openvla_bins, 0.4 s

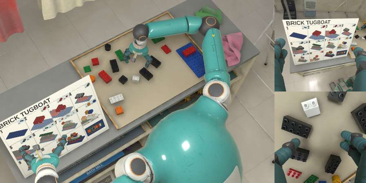R 0 -141 1966, -7 48 87, -95 -30 10, 78, tips 0 -48 145, 12 47 147, -12 47 147. L -322 186 1411, -25 -41 88, 94 -33 11, 126, tips 0 75 145, 12 -74 147, -12 -74 147. Base. Camera 1720, 5 -48 -87

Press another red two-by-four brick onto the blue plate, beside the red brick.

60 149 112 124 157 178 160 128 128 128 128 128 128 128 128 128 128 128 128 128 128 128 255 128 128 128 128 128 128 128 128 128 128 128 128
